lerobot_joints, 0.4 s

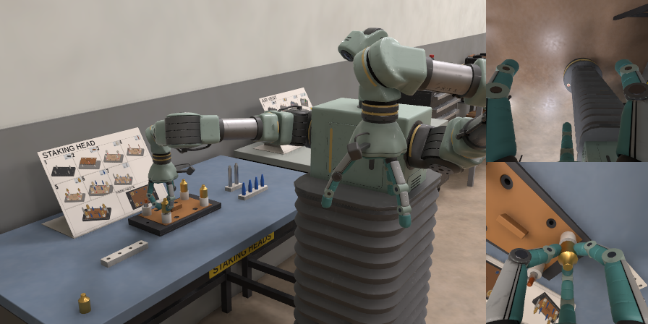R joints 98 17 102 109 62 88 15, 256 -591 85, -1 -1 -100, 96 27 -1, 20, tips 0 -17 145, 17 10 145, -14 9 145. L joints 128 38 -105 89 -105 125 -53, 486 230 365, 0 0 -100, 51 -86 0, 142, tips 0 82 147, 71 -41 147, -71 -41 147. Torso joints 392. Base. Camera 1261 570 698, -74 -61 -30, -63 78 -2
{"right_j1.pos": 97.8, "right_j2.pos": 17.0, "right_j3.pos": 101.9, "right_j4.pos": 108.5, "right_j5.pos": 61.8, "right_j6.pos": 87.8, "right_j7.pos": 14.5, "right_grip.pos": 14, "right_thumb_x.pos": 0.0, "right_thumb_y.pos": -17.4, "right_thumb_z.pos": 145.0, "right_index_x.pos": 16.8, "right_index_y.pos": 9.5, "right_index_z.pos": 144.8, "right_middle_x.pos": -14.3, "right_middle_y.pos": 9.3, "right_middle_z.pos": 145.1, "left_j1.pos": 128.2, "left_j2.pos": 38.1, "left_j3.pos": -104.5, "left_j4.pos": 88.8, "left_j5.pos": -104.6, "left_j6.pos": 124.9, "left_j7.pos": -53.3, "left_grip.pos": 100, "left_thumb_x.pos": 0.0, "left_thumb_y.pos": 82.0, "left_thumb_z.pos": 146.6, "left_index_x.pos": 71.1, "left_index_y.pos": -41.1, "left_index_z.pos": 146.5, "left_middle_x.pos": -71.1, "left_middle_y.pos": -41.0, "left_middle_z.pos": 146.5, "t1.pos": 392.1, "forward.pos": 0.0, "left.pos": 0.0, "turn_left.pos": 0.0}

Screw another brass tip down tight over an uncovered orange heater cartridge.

{"right_j1.pos": 90.4, "right_j2.pos": 16.0, "right_j3.pos": 96.8, "right_j4.pos": 108.6, "right_j5.pos": 60.8, "right_j6.pos": 100.3, "right_j7.pos": 55.8, "right_grip.pos": 4, "right_thumb_x.pos": 1.0, "right_thumb_y.pos": 1.6, "right_thumb_z.pos": 134.8, "right_index_x.pos": -11.3, "right_index_y.pos": -6.2, "right_index_z.pos": 124.7, "right_middle_x.pos": 10.7, "right_middle_y.pos": -3.7, "right_middle_z.pos": 129.1, "left_j1.pos": 128.2, "left_j2.pos": 38.1, "left_j3.pos": -104.5, "left_j4.pos": 88.8, "left_j5.pos": -104.6, "left_j6.pos": 125.0, "left_j7.pos": -53.3, "left_grip.pos": 100, "left_thumb_x.pos": 0.0, "left_thumb_y.pos": 82.0, "left_thumb_z.pos": 146.6, "left_index_x.pos": 71.1, "left_index_y.pos": -41.1, "left_index_z.pos": 146.5, "left_middle_x.pos": -71.1, "left_middle_y.pos": -41.0, "left_middle_z.pos": 146.5, "t1.pos": 392.1, "forward.pos": 0.0, "left.pos": 0.0, "turn_left.pos": 0.0}
